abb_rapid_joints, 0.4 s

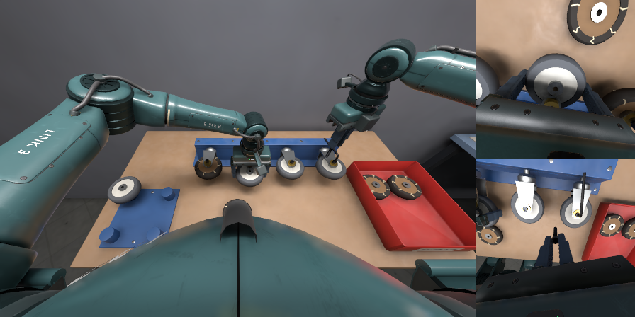R joints 99 60 -94 109 95 -92 -151, 433 -279 231, 0 0 -100, 33 -94 0, 12. L joints 90 4 -111 85 -88 69 80, 430 -41 81, 0 0 -100, -1 100 0, 98. Torso joints 445. Base. Head 0 50. Camera 107 0 549, 64 0 -77, 0 -100 0
T_ROB_R: MoveAbsJ [99.3,60.5,-94.3,108.8,95.5,-92.1,-151.1], vmax, fine, tool0;
T_ROB_R: g_MoveTo 12.0;
T_ROB_L: MoveAbsJ [90.0,4.3,-110.6,84.5,-88.0,69.2,80.3], vmax, fine, tool0;
T_ROB_L: g_MoveTo 98.0;
Set_torso [445.3];
Set_base [0.0,0.0,0.0];
Set_head [0.1,49.9];

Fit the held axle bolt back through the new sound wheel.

T_ROB_R: g_MoveTo 0.0;
T_ROB_L: MoveAbsJ [89.9,4.1,-110.3,82.5,-87.4,69.5,78.5], vmax, fine, tool0;
T_ROB_L: g_MoveTo 86.0;
Set_head [0.2,49.9];
